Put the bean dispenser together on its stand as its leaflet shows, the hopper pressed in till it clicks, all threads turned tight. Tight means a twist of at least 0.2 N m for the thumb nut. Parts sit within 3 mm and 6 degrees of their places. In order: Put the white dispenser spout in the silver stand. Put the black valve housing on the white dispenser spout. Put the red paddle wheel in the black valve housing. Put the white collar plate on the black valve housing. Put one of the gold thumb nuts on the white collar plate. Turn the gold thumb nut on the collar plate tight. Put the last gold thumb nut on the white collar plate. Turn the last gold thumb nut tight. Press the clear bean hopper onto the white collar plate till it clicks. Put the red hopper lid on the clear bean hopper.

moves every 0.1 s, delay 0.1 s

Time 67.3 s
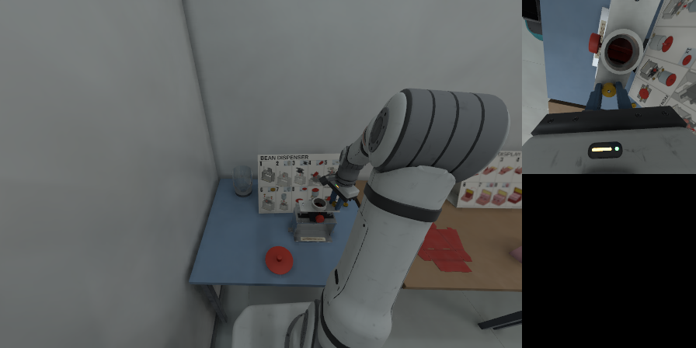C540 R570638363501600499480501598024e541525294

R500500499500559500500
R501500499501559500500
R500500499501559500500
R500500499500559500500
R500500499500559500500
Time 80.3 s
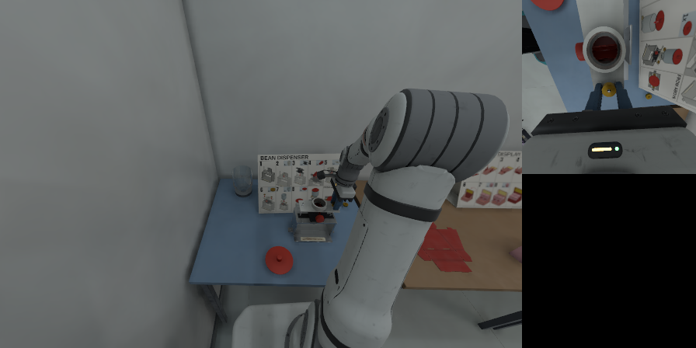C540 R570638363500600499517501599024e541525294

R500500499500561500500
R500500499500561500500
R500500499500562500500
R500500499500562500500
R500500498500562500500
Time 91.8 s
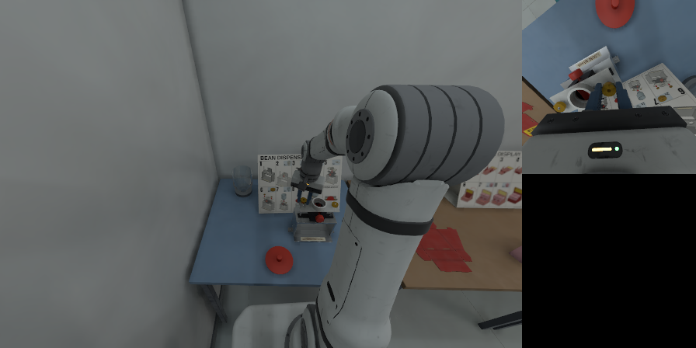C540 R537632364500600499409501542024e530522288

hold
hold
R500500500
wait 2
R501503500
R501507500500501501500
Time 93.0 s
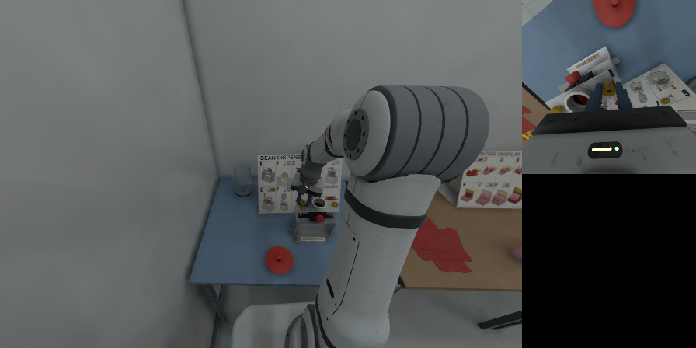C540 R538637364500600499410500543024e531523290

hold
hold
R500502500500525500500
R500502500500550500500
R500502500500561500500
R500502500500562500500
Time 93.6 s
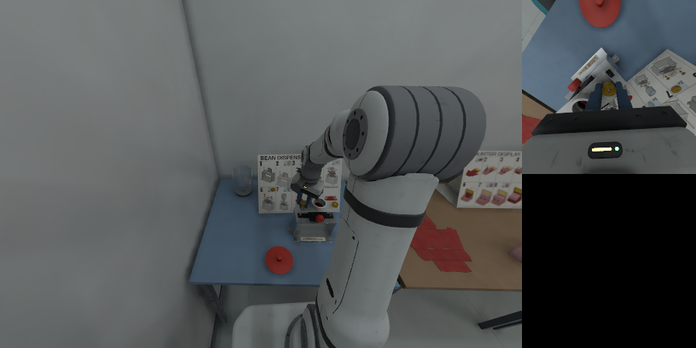C540 R538637364500600500429500571024e531523291

R500502499500562500500
R500502499500562500500
R500502499500562501500
R500502499499562501500
R500502499499562501500
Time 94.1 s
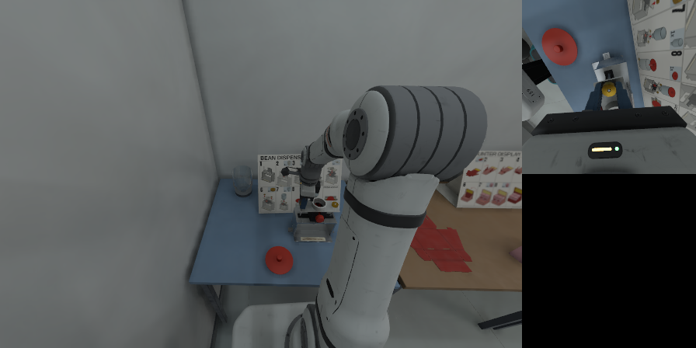C540 R538637364500600500532500595024e530523291

R500502499499563500500
R500501499499563500500
R500501499499562501500
R500501499499562501500
R500501499499562501500
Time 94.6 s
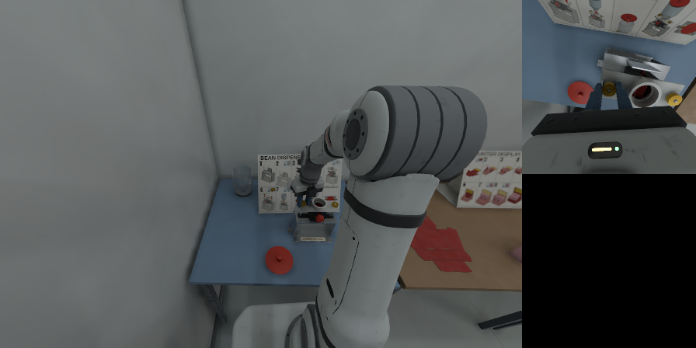C540 R538637364500600500599500512024e530523291

R500501499499562501500
R500501499500562501500
R500501499500562501500
R499501499500562501500
R499501499500562501500
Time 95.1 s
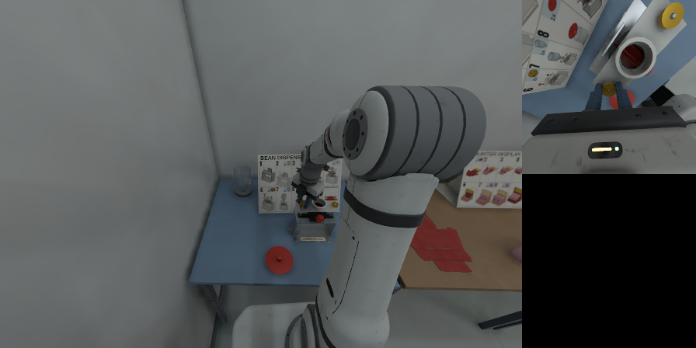C540 R538637364500600500555500416024e531523291

R499501499500562501500
R499501499500562501500
R499501499500561501500
R499501499500561501500
R499501499500561501500
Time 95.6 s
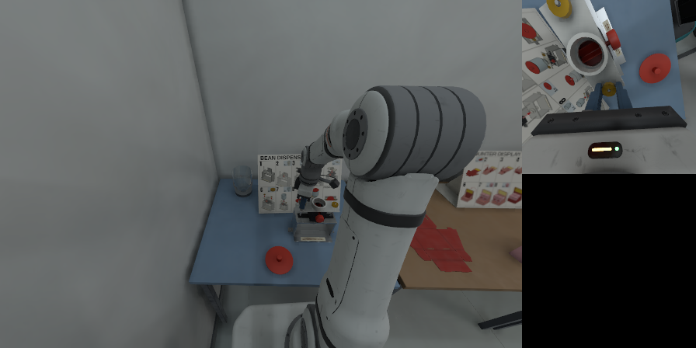C540 R538637364500600500449500414024e530523291

R499501500500554501500
R500501500499544500510
R500501500499528500500
R500501500500514501500
R500500499500506501500
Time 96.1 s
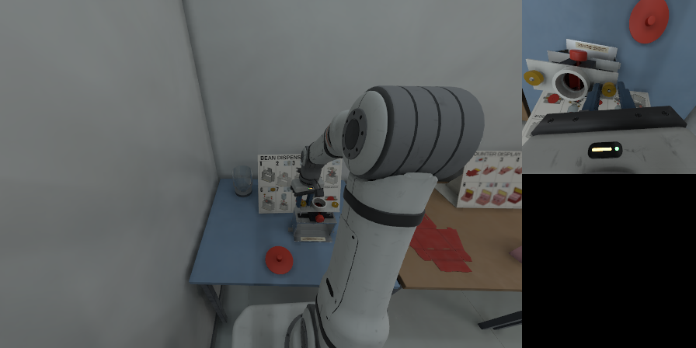C540 R538638364500600499402500482034e531523291

R500499499500502500500
hold
hold
R500500500
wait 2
R500500500500477500500
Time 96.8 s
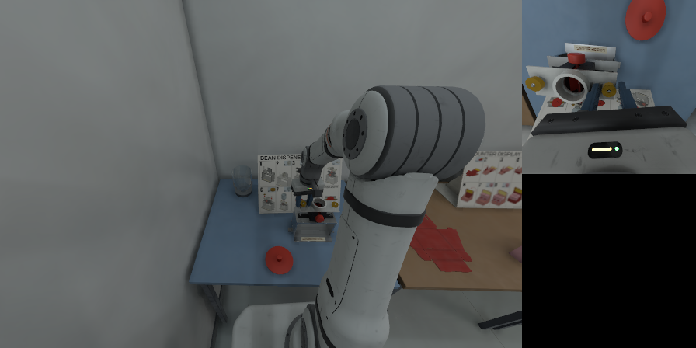C540 R538638364500600499401500487034e531523291

R500500500500454500500
R500500500501443500500
R500500500501443500500
R500500500500443500500
R500500500500442500500
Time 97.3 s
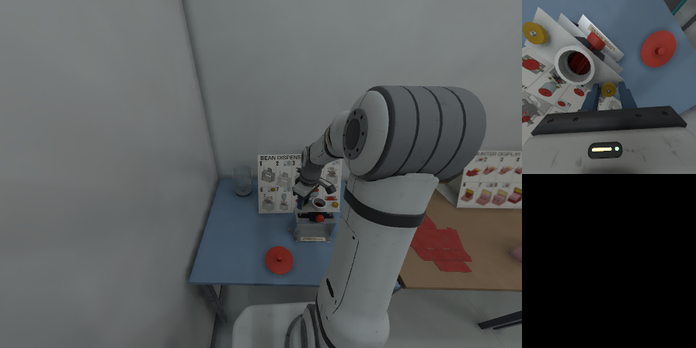C540 R538638364500600500435500424034e531523291

R500500500500442500500
R500499499500443500500
R500500500500443500500
R500500500500443500500
R500500500500443500500
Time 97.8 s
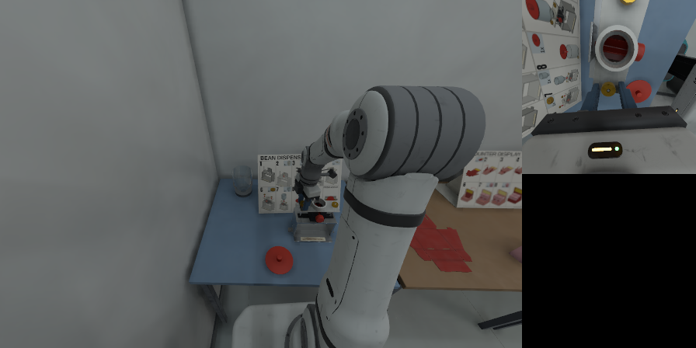C540 R538638364500600500533500405034e531523291

R500499500501443500500
R500500500501443500500
R500500500500442500500
R500500500500442500500
R500500500500443500500
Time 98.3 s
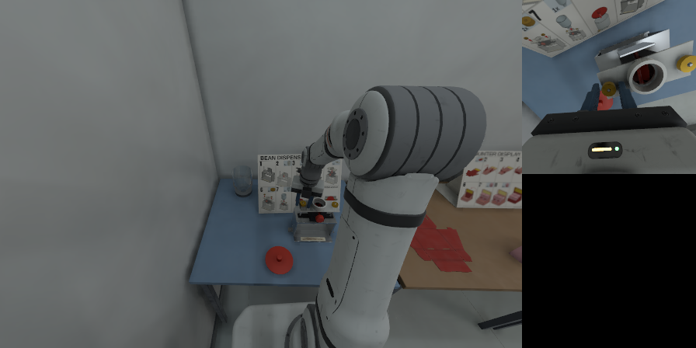C540 R538638364499600500598501480034e531523291

R500500499501443499500
R500500500501443499500
R500500500500443500500
R500500500500443500500
R500500500500443500500
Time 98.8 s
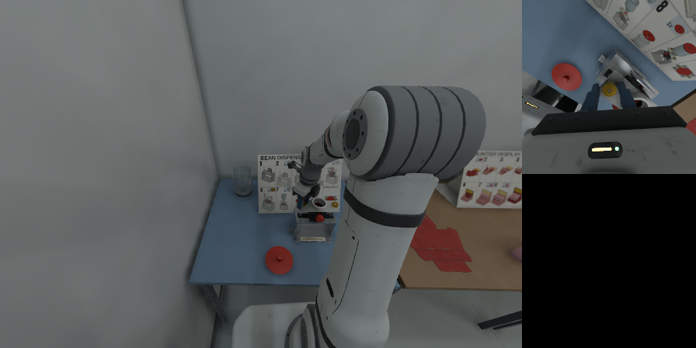C540 R538638364500600500567500575034e531523291

R500499500500442500500
R500499500500442500500
R500500500501443500500
R500500500501443500500
R500500500501444500500
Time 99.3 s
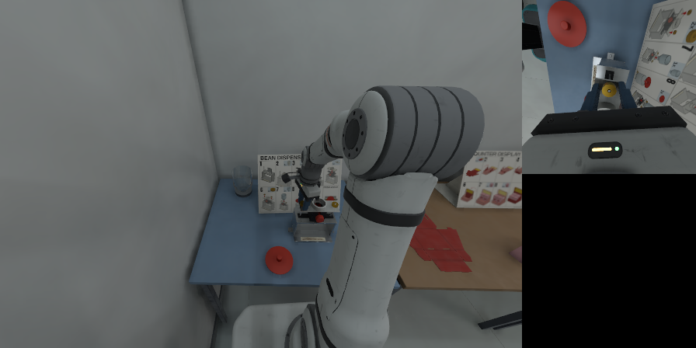C540 R538638364499600499469500595034e531523291

R500500500500449500500
R500500499500458500465
R500500500500472500500
R500500500500486500500
R500500500500495500500
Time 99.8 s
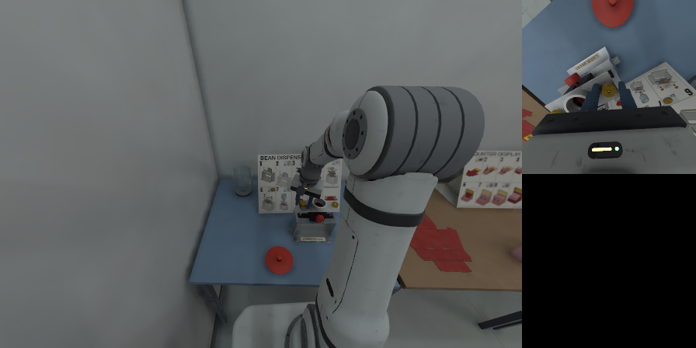C540 R538638364499600499410500543034e531523291

hold
hold
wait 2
R500499500500523500500
R500500500500546500500
R500500500500556500500
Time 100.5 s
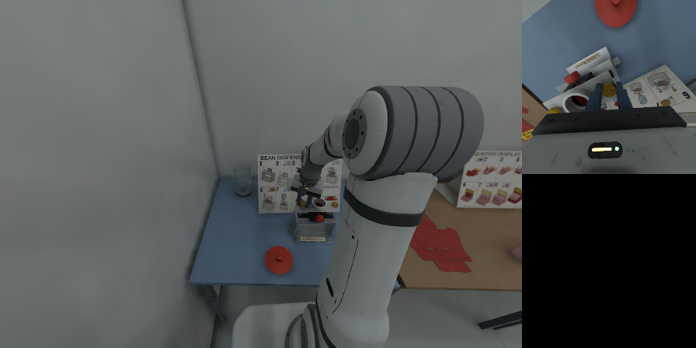C540 R538638364500600499413500549024e531523291

R500500500500557500500
R500500500500557500500
R501499500500557500500
R501499499499558500500
R501499499499558500500
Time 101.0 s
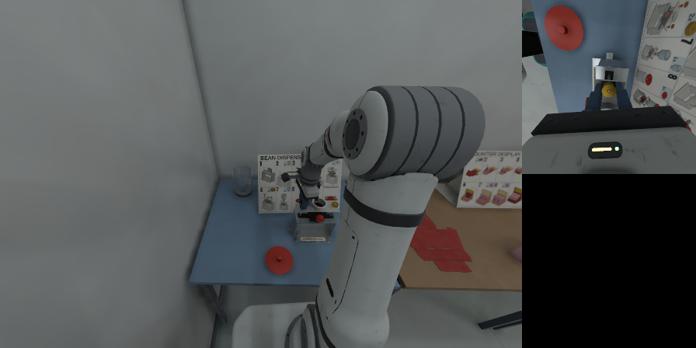C540 R538638364500600500497500600024e531523291

R501499499499557500500
R501499499499557500500
R500499499499557500500
R500499499499558501500
R500499499499558501500
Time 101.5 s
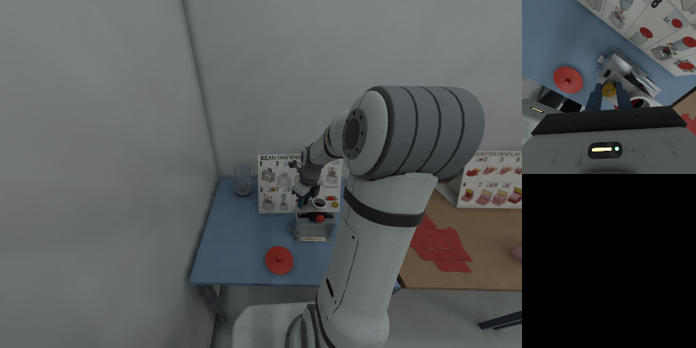C540 R538638364500600500585500553024e531523291

R500499498499557501500
R500499498500557501500
R500499498500557501500
R500499498500558501500
R499499499499558501500
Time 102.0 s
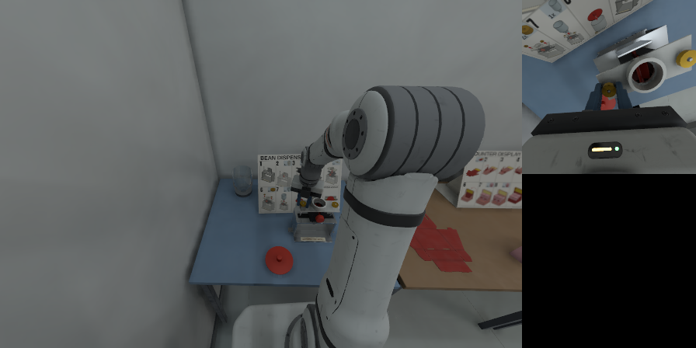C540 R538638364500600500589500454024e530523291

R499499499500557501500
R499499499500557501500
R499499499500557501500
R499499499500558501500
R499499499500558501500
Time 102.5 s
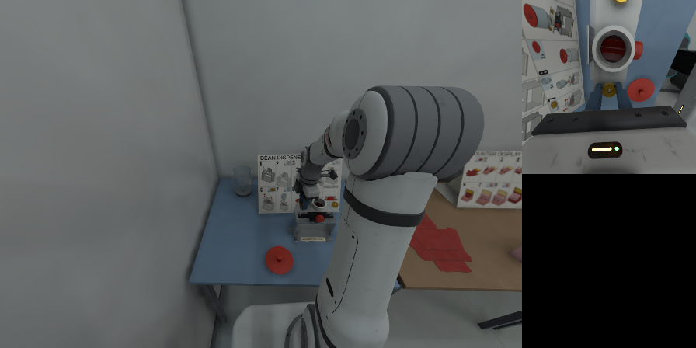C540 R538638364500600500505500400024e530523291

R499499499500557500500
R499499499500557500500
R499499500500556501500
R499499500500551501500
R499499500500543500510
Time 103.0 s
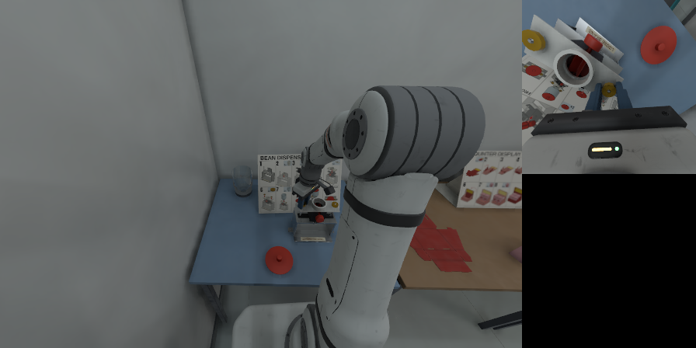C540 R538638364500600500417500445024e530523291

R500499500500528501500
R500499500500514501500
R500499500500505500500
hold
hold
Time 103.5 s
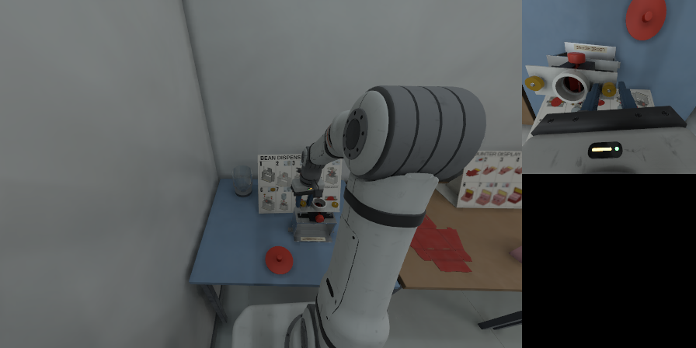C540 R538638364500600500401500487034e531523291

hold
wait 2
R500500500500477500500
R500500500500453500500
R500500500500441500500
R500500499500440500500
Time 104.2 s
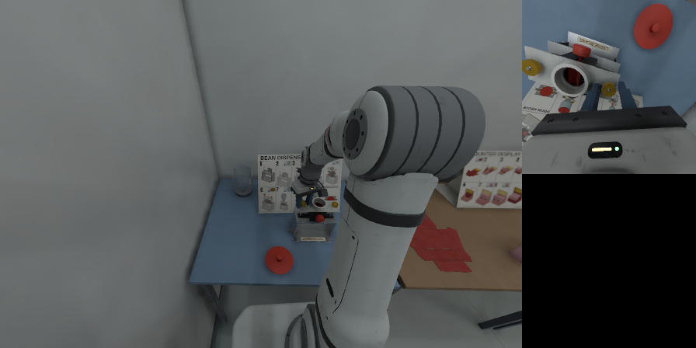C540 R538638364500600500410500456034e531523291

R500500499500440500500
R500500500500441500500
R500500500500441500500
R500500500500440500500
R500500500501440500500
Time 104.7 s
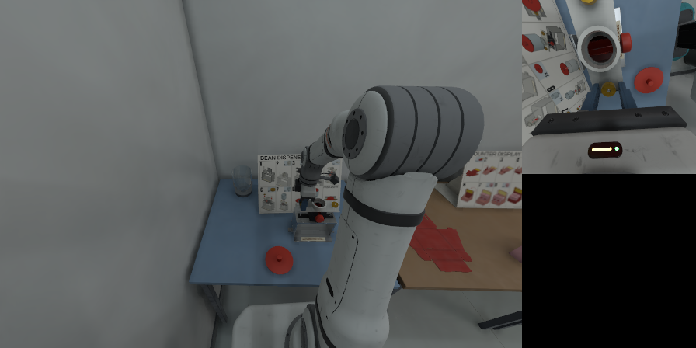C540 R538638364500600499497499400034e531523291

R500500500501441500500
R500499500500441500500
R500499500500440500500
R500500500500440500500
R500500500500441500500
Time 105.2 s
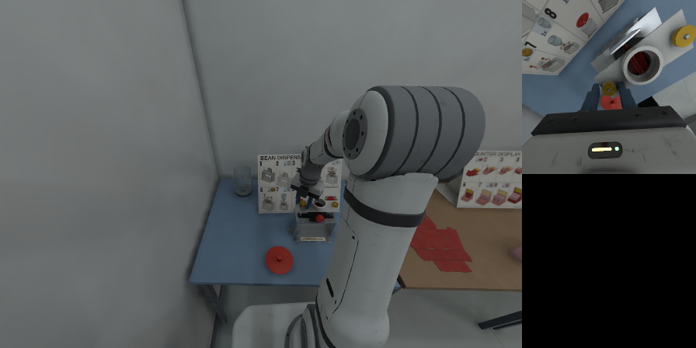C540 R538638364499600500587500450034e531523291

R500500500500441500500
R500500500501440500500
R500500500501440500500
R500500500500441499500
R500500500500441499500
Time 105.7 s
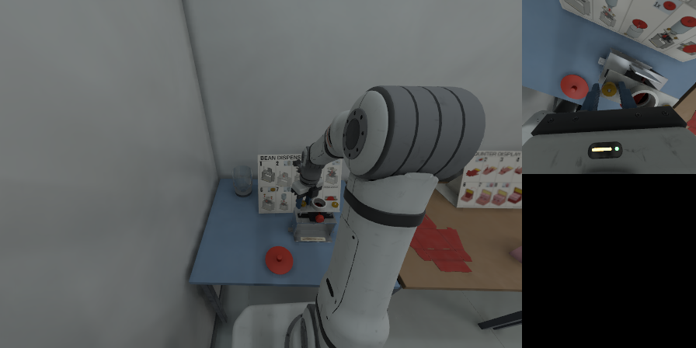C540 R538638364499600500585501553034e531523291

R500500500500440500500
R500499499501440500500
R500500500501441500500
R500500500500441500500
R500500500500442500500
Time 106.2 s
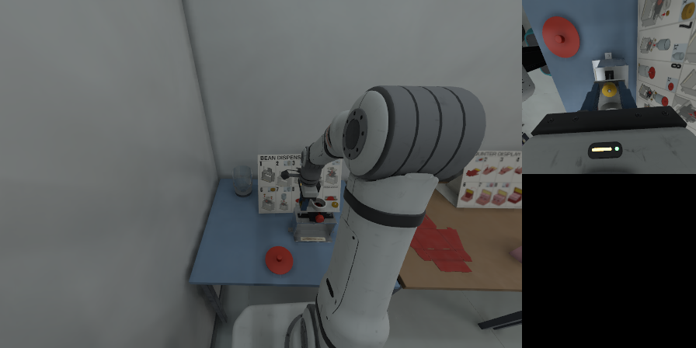C540 R538638364500600500493500600034e531523291

R500500500500448500500
R500499499501457500465
R500499500500472500500
R501500500500485500500
hold
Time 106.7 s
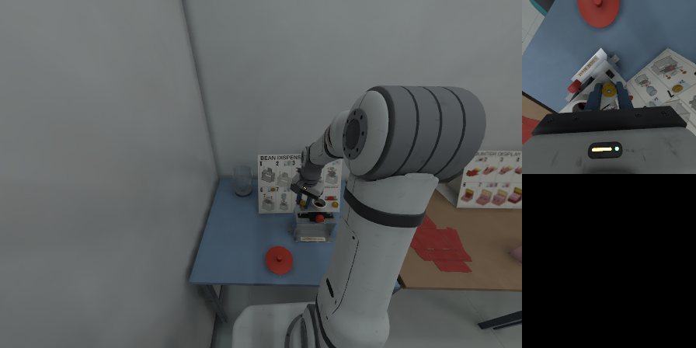C540 R538638364500600500421500562025e531523291

hold
hold
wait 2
R501500500500524500500
R501500500500548500500
R501500500500559500500
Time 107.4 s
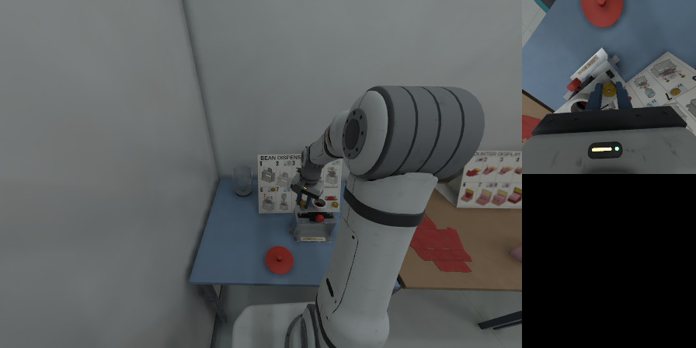C540 R538638364500600500426500567024e531523291

R501500500500561500500
R501500500500561500500
R501500499500561500500
R501500499499561500500
R501500499499561500500
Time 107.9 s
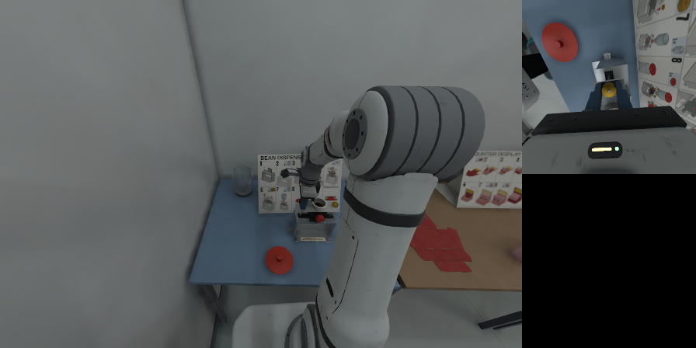C540 R538638364500600500523500597024e531523291

R501500499499560501500
R501500499499560501500
R501500498499561501500
R500500498499561500500
R500500498499561501500
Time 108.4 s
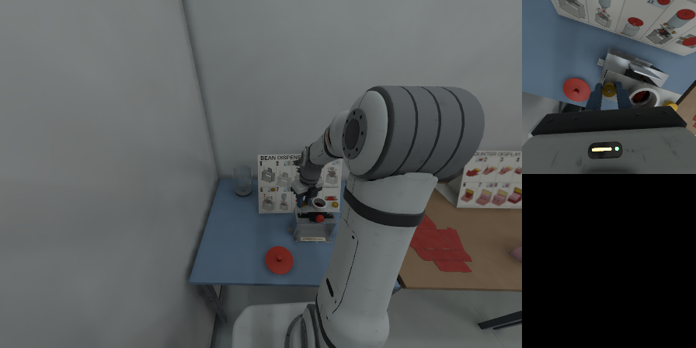C540 R538638364500600500597500526024e531523291

R500500498499561501500
R500500498499561501500
R499500498499561501500
R499500498499561501500
R499500498500561501500
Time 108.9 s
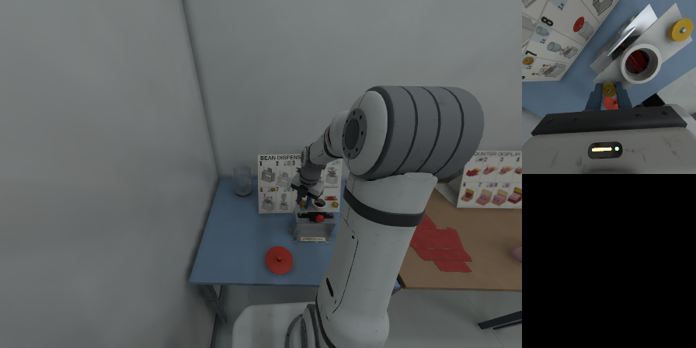C540 R538638364500600500568500427024e530523291

R499500499500561501500
R499500499500561501500
R499500499500561501500
R499500499500560501500
R499500500500560500500
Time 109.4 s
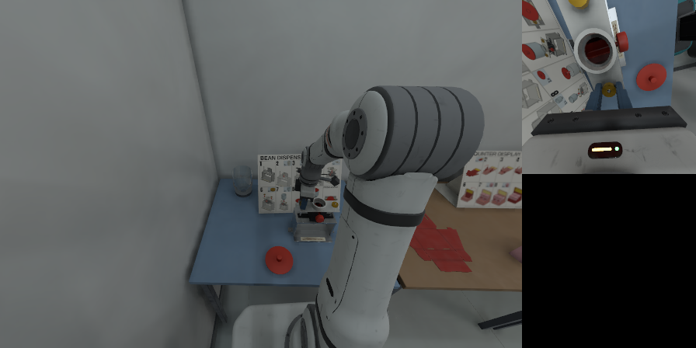C540 R538638364500600500466500406024e531523291

R499500500499559500500
R499500500500552501500
R499500500500543501510
R499500500500528500500
R500500500499514500500
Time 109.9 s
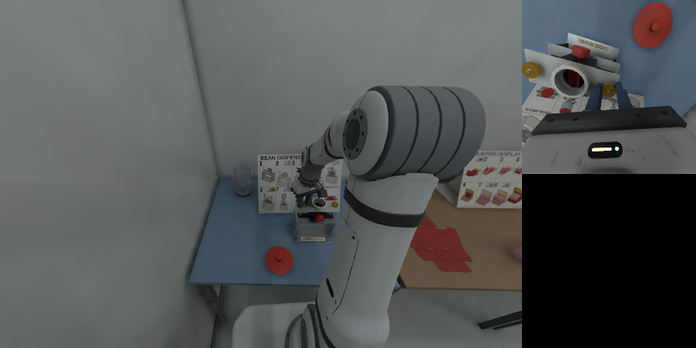C540 R538638364500600500403500475024e531523291

R500500500500505501500
R500500500500502501500
hold
hold
hold
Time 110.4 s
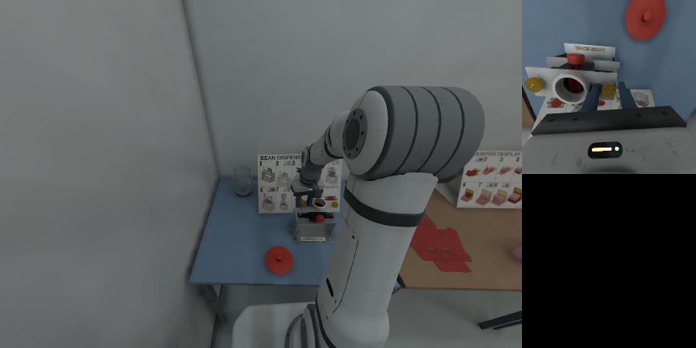C540 R538638364499600500401499488034e531523291

hold
R500499500500475500500
R500499500500450499500
R500500500501439500500
R500500500501439500500
R500500500500439500500
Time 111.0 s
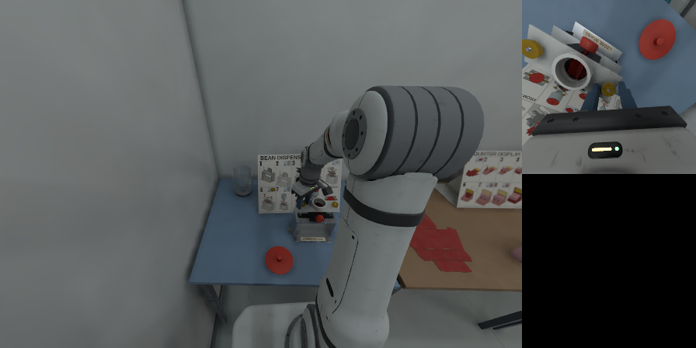C540 R538638364500600500423500436034e531523291

R500500500500438500500
R500500500500438500500
R501500500500438500500
R500500500500438500500
R500500500500439500500
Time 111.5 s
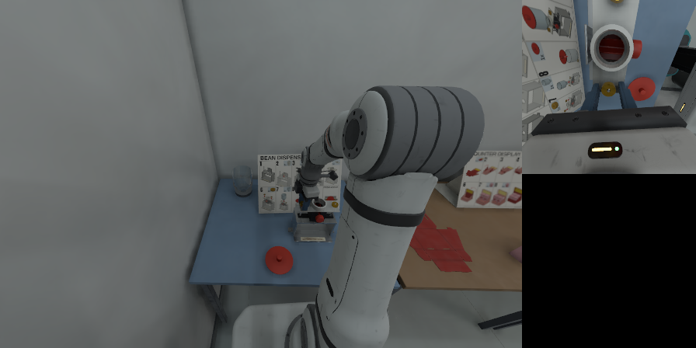C540 R538638364500600500524500403034e531523291

R500500500501439500500
R500499499501438500500
R500499500500438500500
R500500500500438500500
R500501500500439500500
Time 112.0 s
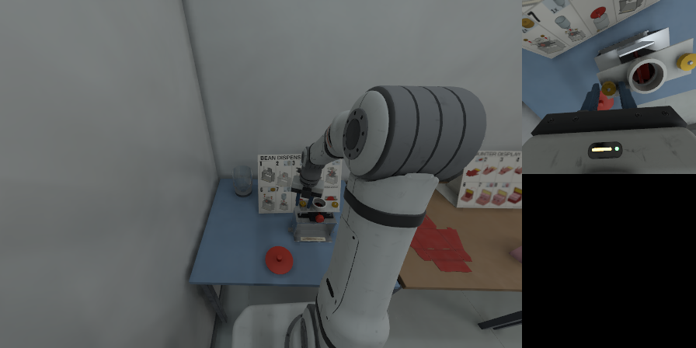C540 R538638364499600500598500479034e531523291

R500500500501439500500
R500500500501438499500
R500500500500438499500
R500500500500438500500
R500499500500439500500
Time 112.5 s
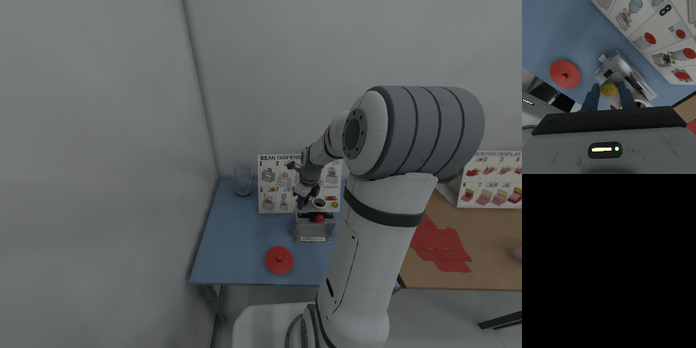C540 R538638364500600500562500579034e531523291

R500499500501439500500
R500500500501440500500
R500500500500447500500
R500500500500456500465
R500500500500472500500
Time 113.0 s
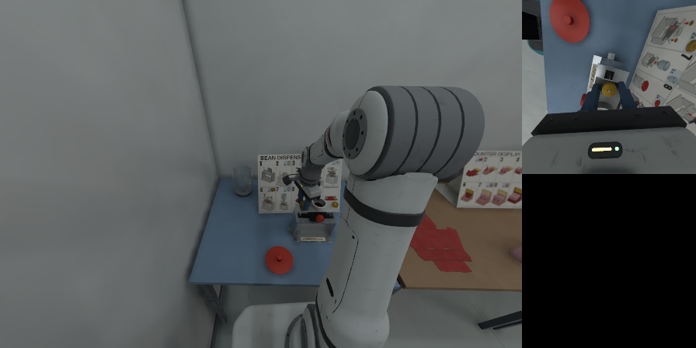C540 R538638364499600500461500592034e531523291

R500500499500486500500
R500500500500495500500
hold
hold
hold
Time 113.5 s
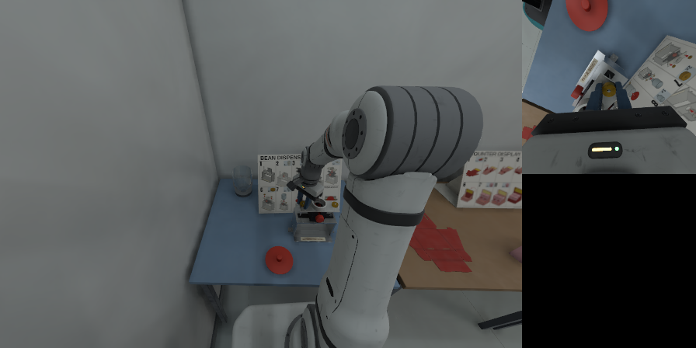C540 R538638364499600499437500578023e531523291

hold
R500500500500524500500
R500500500500549500500
R500500500500561500500
R500500499500562500500
R500500499500562500500
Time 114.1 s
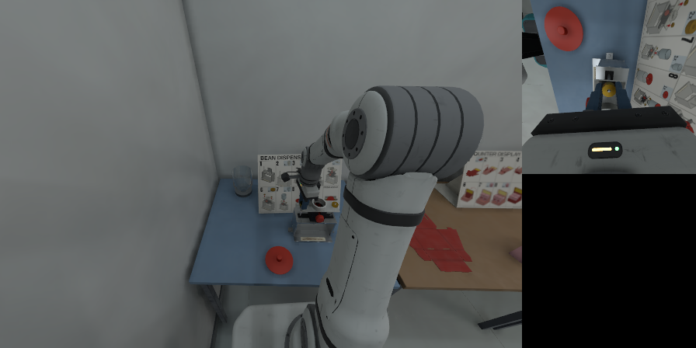C540 R538638364500600500500500600023e531523291

R500500499499561500500
R500500499499561500500
R500500499499562500500
R500500499499562501500
R500500499499562501500
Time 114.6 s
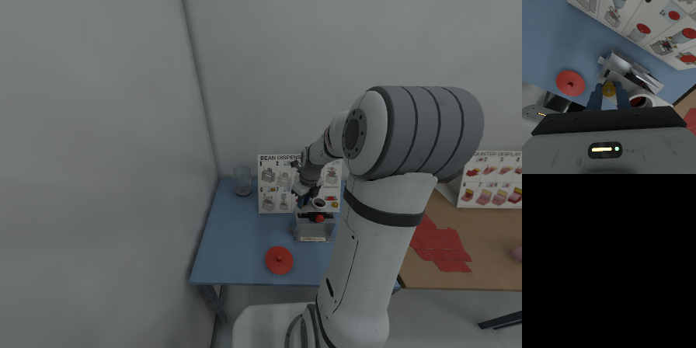C540 R538638364500600500590500544023e530523291

R500500499499562501500
R500499499499562501500
R500500499500562501500
R500500499500562501500
R500500499500562501500
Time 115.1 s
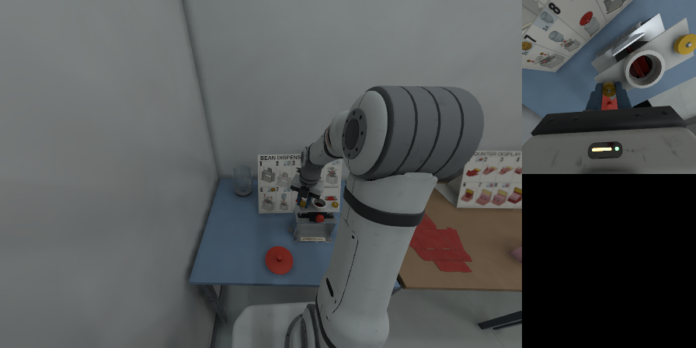C540 R538638364500600500579500439023e531523291

R499500499499561501500
R499500499500561501500
R499500499500562501500
R499500499500562501500
R499500499500562501500
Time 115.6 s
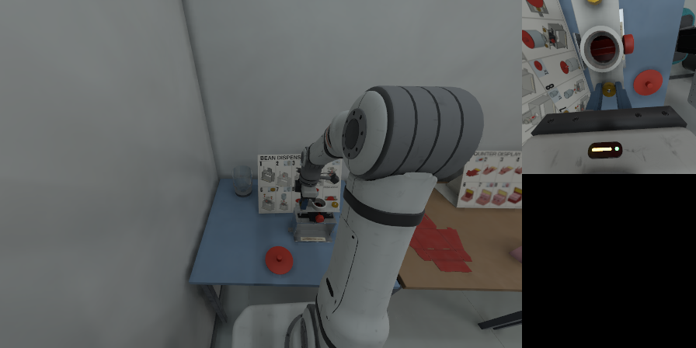C540 R538638364500600500480500402023e530523291

R499500499500562501500
R499500500500560501500
R499500500500554501500
R499500500500544501511
R499500500500528501500
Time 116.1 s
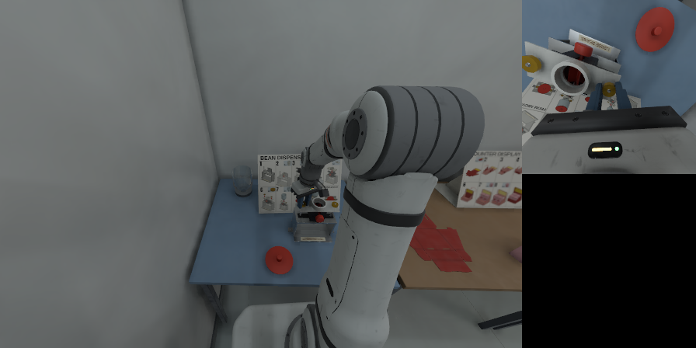C540 R538638364500600500405500468023e531523291

R500500500500514500500
R500500500500505500500
R500500500
hold
hold
hold
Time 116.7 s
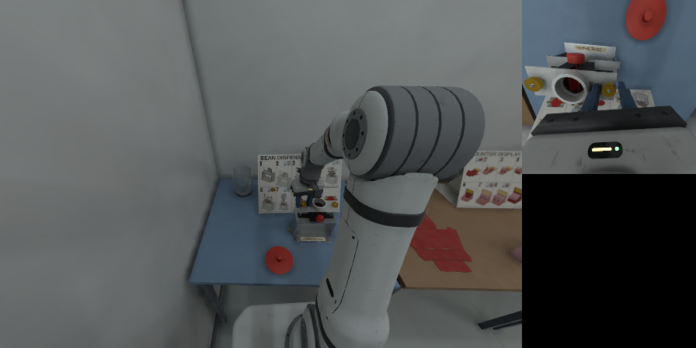C540 R538638364500600500401500487034e531523291

hold
R500500500500476500500
R500500500500451500500
R500500500500439500500
R500500500500438500500
R500500500500438500500
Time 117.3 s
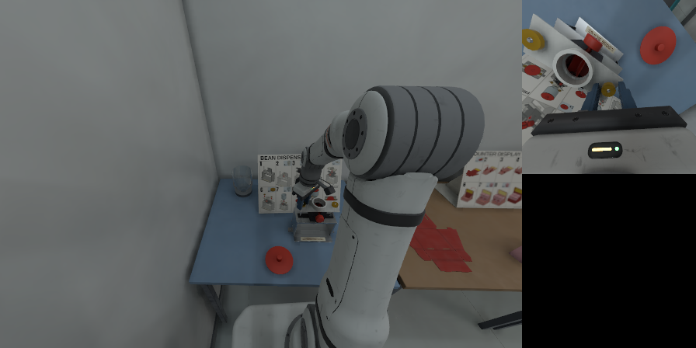C540 R538638364500600500431500428034e531523291

R500500500500438500500
R500500500500438500500
R500500500501438500500
R500500500501439500500
R500500500500439500500
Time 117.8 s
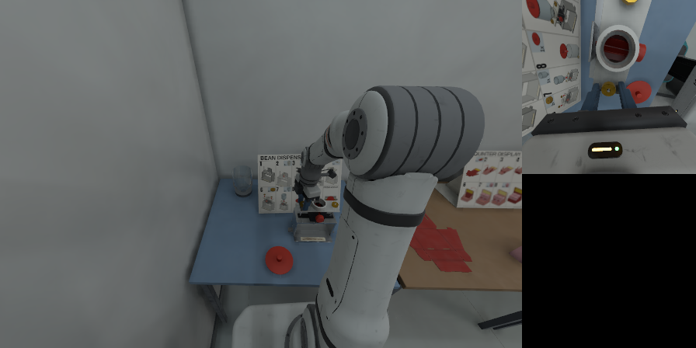C540 R538638364500600500535500406034e531523291

R500500501500438500500
R500500500500438500500
R500500500500438500500
R500500500500439500500
R500500500500439500500
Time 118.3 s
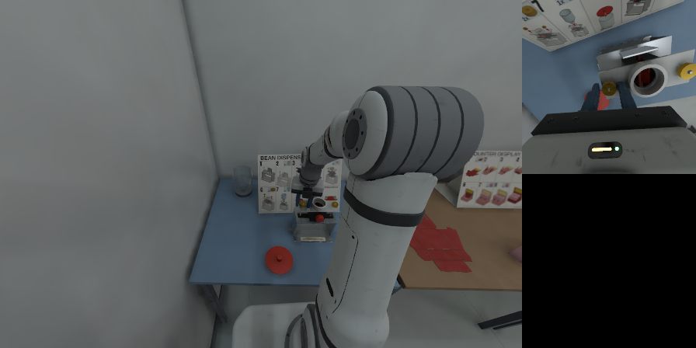C540 R538638364499600500600500490034e531523291

R500500500501438500500
R500500500501438500500
R500500500500438500500
R500500500500438499500
R500500500501438499500
